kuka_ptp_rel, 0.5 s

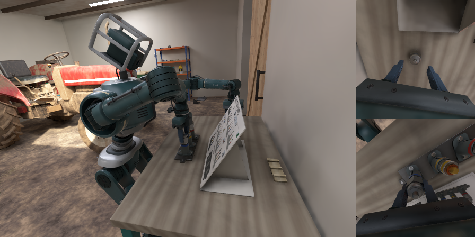R joints 114 13 -109 120 -76 68 118, 300 -1 99, 1 0 -100, 30 96 0, 38. L joints 87 46 -86 82 -92 92 115, 536 279 91, 0 0 -100, -98 18 0, 62. Torso joints 374. Base. Camera 510 -735 495, -28 89 -35, 96 27 -9

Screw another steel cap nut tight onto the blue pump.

R: PTP_REL {A1 0.57, A2 -0.15, A3 -0.56, A4 -0.11, A5 0.45, A6 -0.58, A7 8.76}
R: GRIP(32.8)
L: PTP_REL {A1 -0.01, A2 -0.06, A3 -0.01, A4 -0.07, A5 -0.01, A6 0.01, A7 -0.02}
L: GRIP(62.2)
